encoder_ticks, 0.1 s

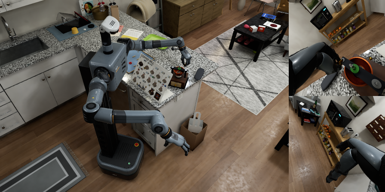R joints 52 93 -52 98 86 -51 20, 628 -446 398, 0 0 -100, 100 7 0, 96, tips 16 -13 122, 29 106 123, 6 107 124, -18 107 121. L joints 3 56 12 82 80 -71 -44, 514 551 213, 0 -1 -100, -87 49 0, 8, tips 17 -33 124, 25 -60 125, 6 -54 124, -14 -43 56. Torso joints 924. Base. Camera 686 -1133 1494, -23 66 -71, 95 30 -2
2643,3102,1451,3162,3026,1469,2272,96,16,-13,122,29,106,123,6,107,124,-18,107,121,2084,2691,2185,2985,2953,1239,1549,8,17,-33,124,25,-60,125,6,-54,124,-14,-43,56,924,0,0,2048

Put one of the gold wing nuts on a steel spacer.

2642,3104,1451,3164,3026,1470,2273,96,17,-12,122,29,107,123,6,107,124,-18,107,121,2119,2679,2156,2969,2958,1233,1521,0,18,-44,121,24,-52,122,6,-52,123,-13,-43,56,924,0,0,2048
